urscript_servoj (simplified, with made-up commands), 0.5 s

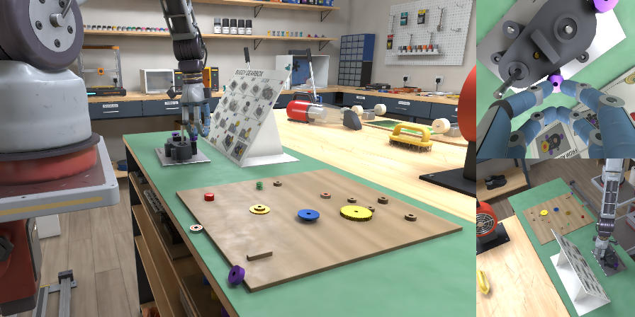R joints -51 45 100 -8 35 9, 603 437 79, 7 -4 -100, 67 74 2, 7, tips 18 -10 146, 18 13 147, -18 6 145, -18 -4 145. Torso joints 520. Base. Camera 288 -566 289, 39 88 -27, 91 -41 0
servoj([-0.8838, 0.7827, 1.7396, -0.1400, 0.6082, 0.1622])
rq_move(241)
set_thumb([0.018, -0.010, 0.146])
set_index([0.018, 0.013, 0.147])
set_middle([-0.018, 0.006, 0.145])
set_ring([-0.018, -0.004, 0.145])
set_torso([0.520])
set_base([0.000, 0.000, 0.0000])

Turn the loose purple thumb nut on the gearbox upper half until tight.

servoj([-0.8851, 0.7790, 1.7391, -0.1393, 0.5962, -0.0466])
rq_move(244)
set_thumb([0.018, -0.014, 0.146])
set_index([0.018, 0.014, 0.147])
set_middle([-0.018, 0.014, 0.146])
set_ring([-0.018, -0.013, 0.147])
set_base([0.000, 0.000, 0.0001])
